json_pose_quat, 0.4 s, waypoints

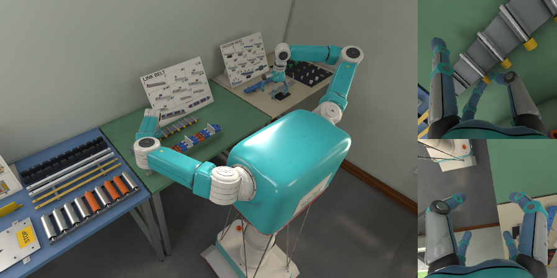R 374 -362 249, -1 -2 -100, 58 -81 1, 96, tips 0 -55 123, 55 0 123, 0 54 123, -55 0 123. L 627 248 28, 21 1 -98, 5 -100 0, 7, tips 0 11 122, 86 0 117, 0 -9 123, -91 0 113. Base. Camera -261 594 951, 55 -45 -70, -62 -79 2
{"right": {"position": [0.374, -0.362, 0.249], "rotation": [0.007, 0.952, 0.307, -0.006], "gripper": 0.096, "thumb": [0.000, -0.055, 0.123], "index": [0.055, 0.000, 0.123], "middle": [0.000, 0.054, 0.123], "ring": [-0.055, 0.000, 0.123]}, "left": {"position": [0.627, 0.248, 0.028], "rotation": [0.004, -0.994, -0.025, -0.105], "gripper": 0.007, "thumb": [0.000, 0.011, 0.122], "index": [0.086, 0.000, 0.117], "middle": [0.000, -0.009, 0.123], "ring": [-0.091, 0.000, 0.113]}, "base": [0.000, 0.000, 0.000]}

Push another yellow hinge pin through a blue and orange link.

{"left": {"position": [0.624, 0.247, 0.079], "gripper": 0.000, "thumb": [0.000, -0.001, 0.115], "index": [0.085, 0.000, 0.117], "middle": [0.000, 0.009, 0.111], "ring": [-0.083, 0.000, 0.118]}}
